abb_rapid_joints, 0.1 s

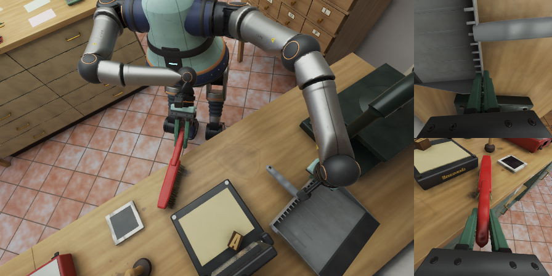R joints 93 -10 -101 97 -138 95 110, 453 111 50, 78 0 -62, 1 -100 0, 22. L joints -67 139 22 40 -50 84 -52, 477 563 34, -21 16 -97, -57 -82 -1, 2. Torso joints 273. Camera 685 315 673, -39 -17 -90, -22 97 -9
T_ROB_R: MoveAbsJ [92.9,-9.9,-101.3,97.5,-137.6,95.2,109.7], vmax, fine, tool0;
T_ROB_R: g_MoveTo 21.6;
T_ROB_L: MoveAbsJ [-66.9,138.6,22.2,39.6,-50.0,83.8,-52.1], vmax, fine, tool0;
T_ROB_L: g_MoveTo 2.4;
Set_torso [273.5];

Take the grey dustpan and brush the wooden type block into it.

T_ROB_R: MoveAbsJ [93.2,-9.8,-101.0,97.7,-137.4,95.4,109.6], vmax, fine, tool0;
T_ROB_R: g_MoveTo 0.2;
T_ROB_L: MoveAbsJ [-65.0,138.3,21.6,41.3,-50.6,83.8,-51.3], vmax, fine, tool0;
T_ROB_L: g_MoveTo 0.0;
